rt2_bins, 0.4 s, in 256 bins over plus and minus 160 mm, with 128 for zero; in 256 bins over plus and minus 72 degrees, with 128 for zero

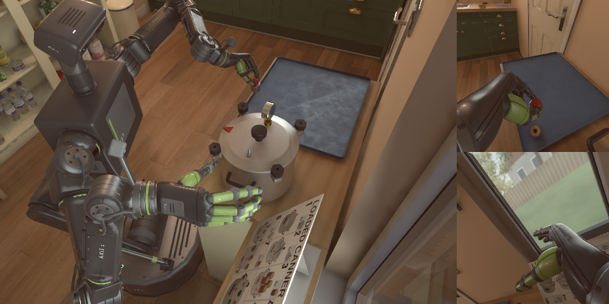R 477 -340 412, 69 68 -25, 72 -66 20, 96, tips 15 -12 123, 21 106 124, 4 106 125, -13 107 122, -28 104 102. L 491 249 179, 55 -26 -79, -43 -90 0, 7, tips 15 -30 124, 15 -61 125, 6 -44 65, -9 -41 58, -21 -40 52. Base. Camera 525 -684 898, -10 64 -77, 99 10 -4

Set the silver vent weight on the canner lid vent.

0 128 128 128 128 128 128 0 128 128 128 128 128 128 128 128 128 128 128 128 128 128 128 128 68 172 128 129 117 255 128 128 128 128 128 128 128 127 127 127 127 127 128 128 128 128 128 128
